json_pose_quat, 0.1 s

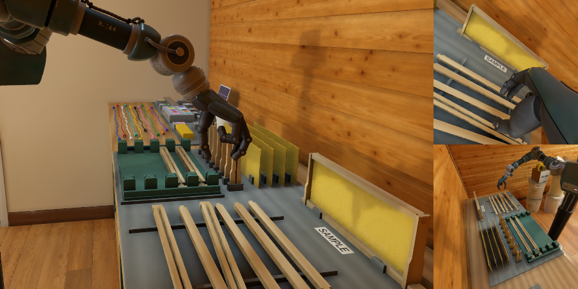R 366 -576 1090, 0 0 -100, 94 -34 0, 41, tips 15 19 124, 24 75 126, 6 75 125, -10 40 66, -22 39 59. Base. Camera -58 -1281 1323, 49 84 -25, 87 -50 3
{"arm": {"position": [0.366, -0.576, 1.090], "rotation": [0.001, 0.818, 0.576, -0.001], "gripper": 0.041, "thumb": [0.015, 0.019, 0.124], "index": [0.024, 0.075, 0.126], "middle": [0.006, 0.075, 0.125], "ring": [-0.010, 0.040, 0.066], "little": [-0.022, 0.039, 0.059]}, "base": [0.000, 0.000, 0.000]}

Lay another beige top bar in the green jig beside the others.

{"arm": {"position": [0.366, -0.577, 1.050], "gripper": 0.038, "thumb": [0.015, 0.024, 0.123], "index": [0.024, 0.071, 0.125], "middle": [0.006, 0.072, 0.124], "ring": [-0.010, 0.040, 0.065], "little": [-0.021, 0.040, 0.059]}}
